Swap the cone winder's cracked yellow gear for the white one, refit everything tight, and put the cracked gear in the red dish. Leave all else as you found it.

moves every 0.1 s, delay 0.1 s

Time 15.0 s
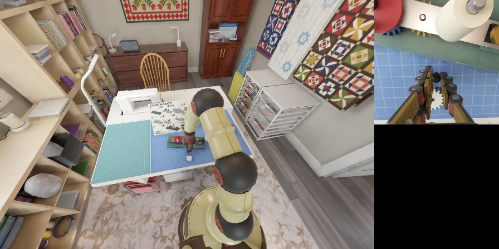C550 R510737374500600500598500519013e523574329

R501509500
R501506499
R501504499
R501503499
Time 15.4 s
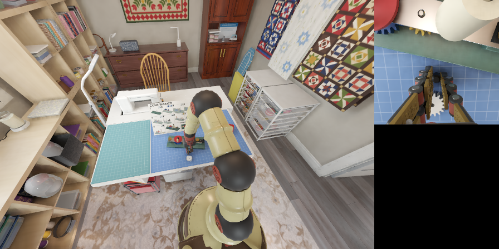C550 R510741374499600500598500519013e522577332

hold
R501501500
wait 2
R501500499500500500519
hold
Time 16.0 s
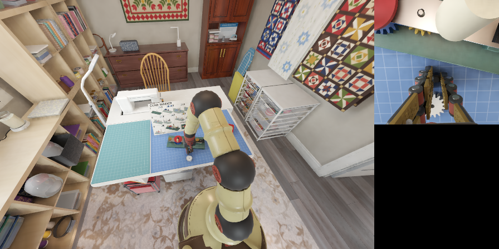C550 R510741374500600500598500519013e522578332

hold
R501501500
hold
hold
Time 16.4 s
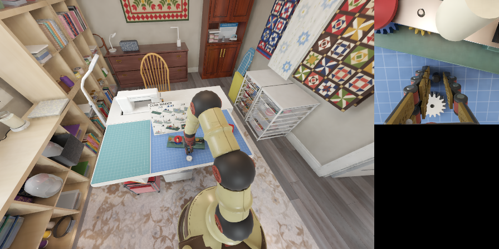C550 R510741374500600500598500519029e522578332

hold
R501500499
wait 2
R501499499
R501492499
R500483501
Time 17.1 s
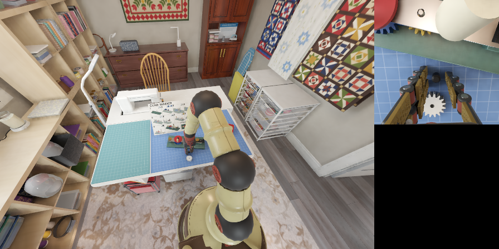C550 R510741374500600500598500519032e522578332

R496473505500501500500
R491467510
R484464518500501500500
R479464523500502500500
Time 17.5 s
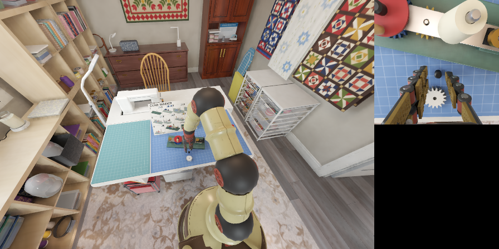C550 R508731376500600501598500518032e523571327

R475466526500503500500
R474468528
R473473529499502500500
R472478530500503500500
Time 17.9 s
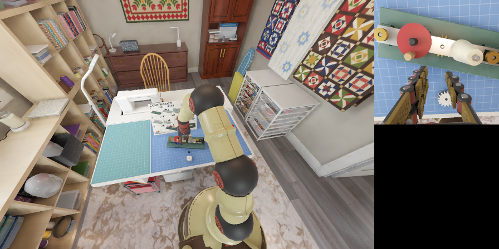C550 R498717386500600501599500516032e520566324

R474490527
R480502522500502501500
R489512513
R496515505
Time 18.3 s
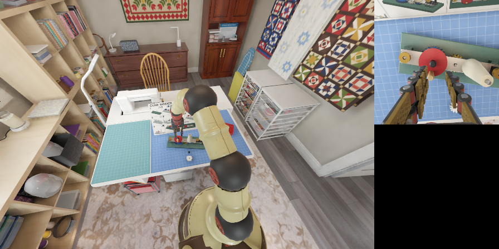C550 R488711398500600500599500513032e516570328

R499510500
R501504499
R501500499501500500500
hold
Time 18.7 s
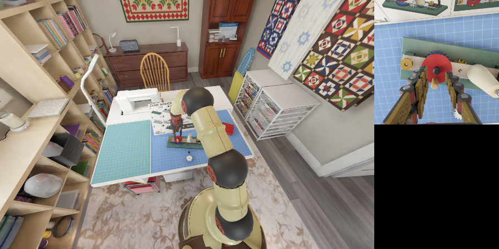C551 R487715399500600500599500512032e515573330

hold
R501507500500498500500
R501513499500497500500
R501520499500496500500
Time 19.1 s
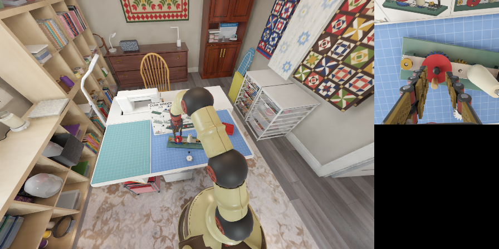C550 R487716399500600500599500513032e514573330

R501521499
R501519499500498501500
R501512500
hold
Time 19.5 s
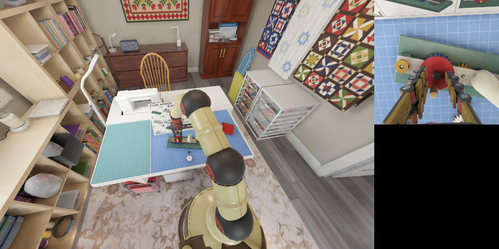C551 R487724399500600500599500517032e513578333

hold
R501500499
hold
R501501499500500500475
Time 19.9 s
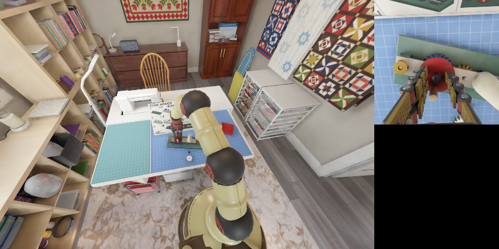C550 R487725399499600500599501517032e513579334

hold
hold
hold
hold
hold
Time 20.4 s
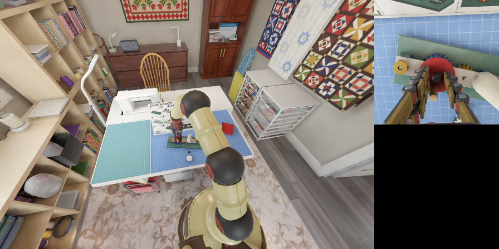C551 R487725399499600500599501517025e513579334

hold
hold
hold
hold
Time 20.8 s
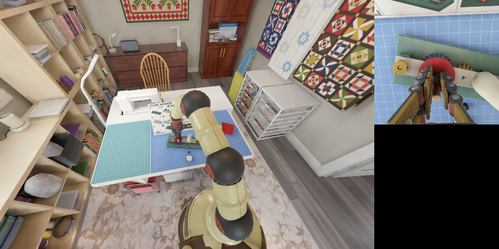C551 R487725399499600500598501517014e513579334

hold
R500498500
R500495500
R500491500
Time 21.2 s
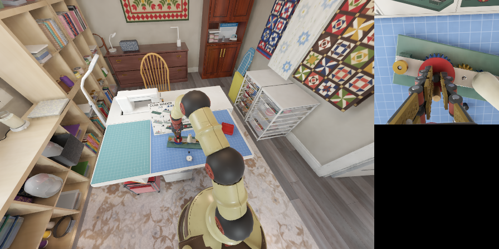C551 R487725399500600500598500517013e513579333

R501487499
R501483499
R502479498
R502477491
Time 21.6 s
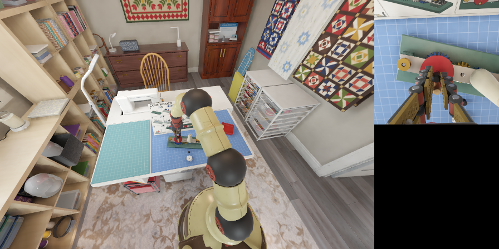C551 R487719399499600500598501517013e514576332

R503482479
R504494465
R504505454500499499500
R505516448
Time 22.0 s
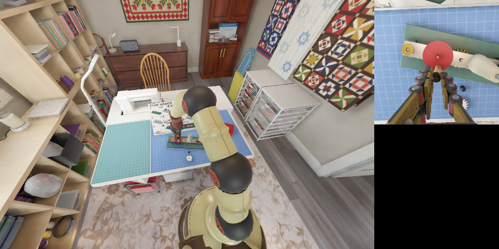C550 R487714389499600501599500517013e515568325

R505520449
R506525450
R505528452499499500500
R504531455
